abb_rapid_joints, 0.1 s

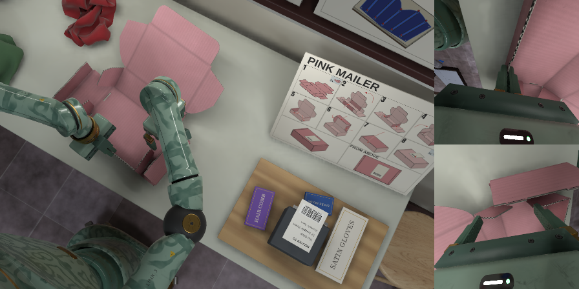R joints 83 6 -70 58 117 -125 8, 564 -50 89, -11 1 -99, -99 9 11, 110. L joints 85 32 -89 107 109 -87 4, 437 60 63, -3 -26 -97, 99 -10 0, 3. Torso joints 315. Base. Camera 381 -339 1135, 20 14 -97, 52 -86 -1
T_ROB_R: MoveAbsJ [83.0,6.3,-70.3,58.2,116.8,-125.0,8.1], vmax, fine, tool0;
T_ROB_R: g_MoveTo 110.0;
T_ROB_L: MoveAbsJ [85.4,32.3,-89.4,107.4,109.0,-87.4,4.1], vmax, fine, tool0;
T_ROB_L: g_MoveTo 2.7;
Set_torso [314.9];
Set_base [0.0,0.0,0.0];

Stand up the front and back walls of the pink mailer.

T_ROB_R: MoveAbsJ [82.5,8.8,-71.8,64.9,120.8,-126.3,13.5], vmax, fine, tool0;
T_ROB_L: MoveAbsJ [84.9,32.0,-89.7,106.9,107.7,-86.9,4.7], vmax, fine, tool0;
T_ROB_L: g_MoveTo 0.0;
